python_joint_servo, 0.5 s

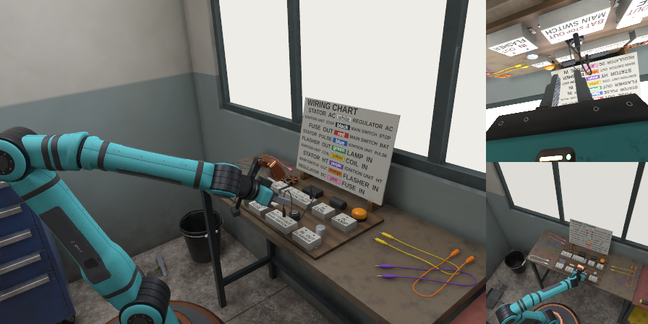R joints 64 -27 137 53 29 -65, 340 -380 124, 66 -49 -57, 60 80 0, 26. Base. Camera -547 -692 658, 83 40 -39, 40 -91 -10
arm.servo_j([1.120, -0.475, 2.384, 0.923, 0.503, -1.141])
arm.gripper.move(0.026)
base.move(0.000, 0.000, 0.000)

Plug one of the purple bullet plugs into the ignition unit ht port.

arm.servo_j([1.152, -0.289, 2.156, 0.255, 0.749, -0.458])
